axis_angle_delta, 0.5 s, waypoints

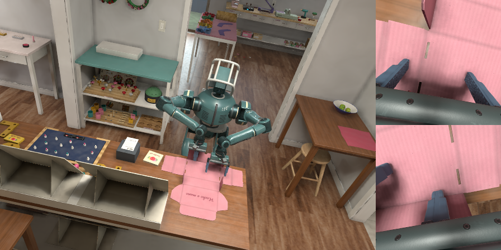R 476 -84 29, 19 0 -98, -1 -100 0, 0. L 547 59 17, 28 0 -96, -1 -100 0, 110. Base. Camera 1759 -165 1233, -80 0 -59, -12 98 16

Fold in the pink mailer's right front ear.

right position: 2.5 -4.0 0.9; rotation: 0.41 0.87 0.29 0.4; gripper: 1.5
left position: 0.0 -0.1 -1.4; rotation: -0.61 0.76 -0.20 1.1
base: 0.0 0.0 0.0
